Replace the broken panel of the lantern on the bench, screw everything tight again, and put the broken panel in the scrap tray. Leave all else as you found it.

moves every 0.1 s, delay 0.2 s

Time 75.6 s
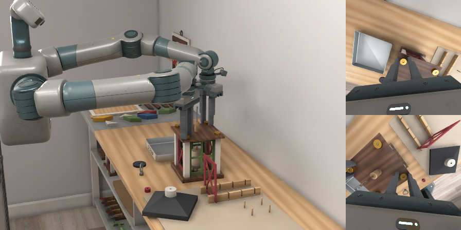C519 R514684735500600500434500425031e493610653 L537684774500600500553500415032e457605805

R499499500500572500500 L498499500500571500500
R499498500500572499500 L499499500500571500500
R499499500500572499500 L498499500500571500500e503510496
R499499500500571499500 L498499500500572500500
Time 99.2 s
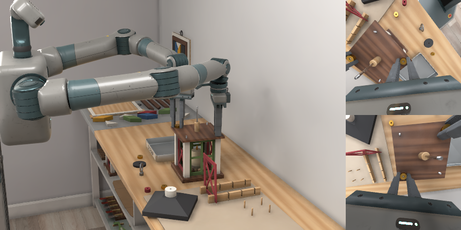C519 R545684743500600500476500597023e492613675 L506684766500600501401500511023e448606827

R498499499500428501500 L500499499500429499500e500493497
R498499499500429501500 L500499499500428499500
R498499499500429501500 L500499499500428499500e500491496
R498499499500428501500 L500499499500428499500
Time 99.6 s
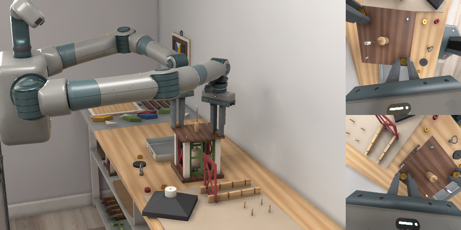C519 R545684743500600500412500548023e493614675 L506684766500600500424500435023e448603826

R498499499500428501500 L500499499500428499500e500491496
R499499499500428501500 L500499499500428499500
R499499499500428501500 L500499499500428499500e501490494
R499499499500428501500 L500499500501429499500
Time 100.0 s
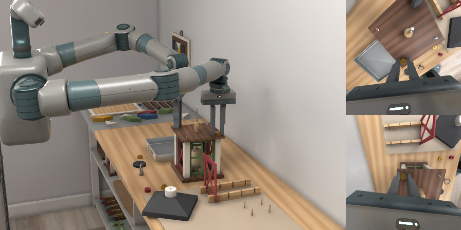C519 R545684743500600500405500468023e493615675 L506684766500600500497500400023e448600826

R499499499500428501500 L500499500501429499500e500487493
R499499499500429501500 L500499500501428499500
R499499499500429501500 L500499500500428499500
R499499499500429500500 L499499500500428500500e501489492
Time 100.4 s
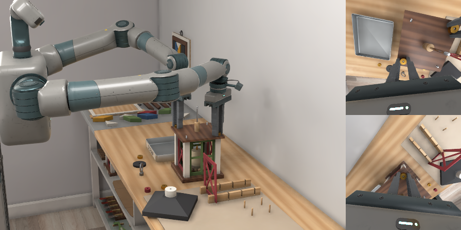C519 R545684743500600500460500408023e493616675 L506684766500600500571500430023e447596824

R499499499500428500500 L499499500500428500500
R499499499500428500500 L499499500500428500500
R499499499500432500500 L499499500500432500500e500486490
R499499499500451500500 L499499500500451500500
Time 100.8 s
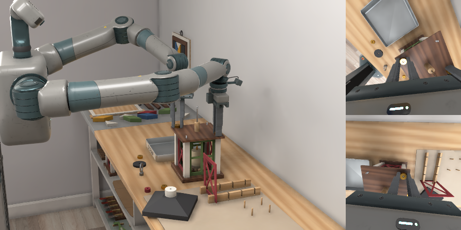C519 R545684743500600500540500408023e493617675 L506684766500600500600500506023e447592822

R499499499500473500500
hold
hold
hold
